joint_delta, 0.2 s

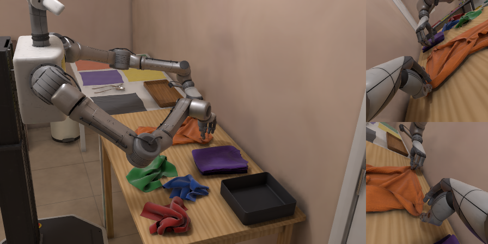R joints 47 30 -43 90 56 -55 -2, 729 -47 845, 9 14 -99, 60 78 17, 30, tips 15 28 134, 25 74 136, 6 74 135, -11 75 131. L joints 57 41 -50 55 117 -61 -72, 760 222 809, 6 -25 -97, -23 94 -26, 0, tips 18 -45 132, 24 -61 135, 6 -60 135, -11 -57 132. Torso joints 698. Base. Camera 145 -1669 1747, 25 86 -44, 96 -26 4

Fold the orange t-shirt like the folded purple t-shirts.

R491478498510400472613501t500499500i500500500m500501500r500500500 Lt500491496i499508497m500502499r500499500 B500500500
